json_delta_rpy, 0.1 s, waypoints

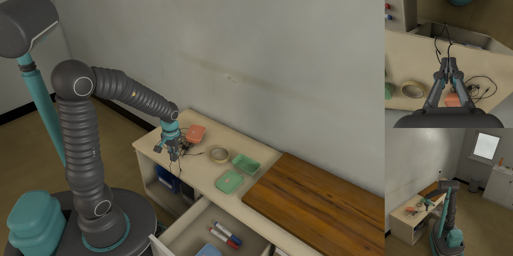R 318 252 479, 1 0 -100, -87 50 0, 1. Camera 399 -596 1282, 0 79 -61, 100 -4 -4

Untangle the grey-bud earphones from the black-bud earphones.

{"arm": {"position": {"x": 0.0, "y": -0.2, "z": -0.4}, "rotation": {"roll": -0.2, "pitch": 0.4, "yaw": 0.8}, "grip": 0.00}}
